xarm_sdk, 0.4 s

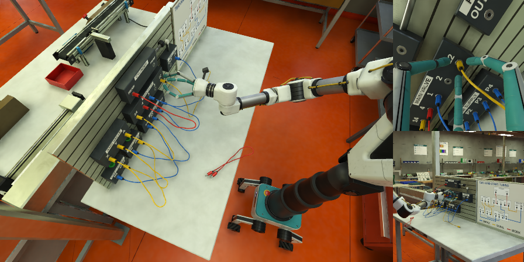R 805 -200 222, 99 -6 -14, -14 1 -99, 35, tips 0 -24 199, 21 12 199, -21 12 199. Base. Camera 484 374 899, 14 -47 -87, -95 -31 2
arm.set_servo_cartesian([805.4, -199.7, 222.0, -97.9, 0.2, -93.3])
arm.set_gripper_position(171)
arm.move_thumb(0.0, -24.5, 199.5)
arm.move_index(20.7, 11.9, 199.2)
arm.move_middle(-20.5, 11.7, 199.0)
base.move(0.0, 0.0, 0.0)

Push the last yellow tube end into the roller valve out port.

arm.set_servo_cartesian([740.9, -209.6, 235.0, -108.7, 0.1, -96.6])
arm.move_thumb(0.0, -23.8, 198.7)
arm.move_index(21.0, 11.9, 199.1)
arm.move_middle(-20.1, 11.4, 198.8)
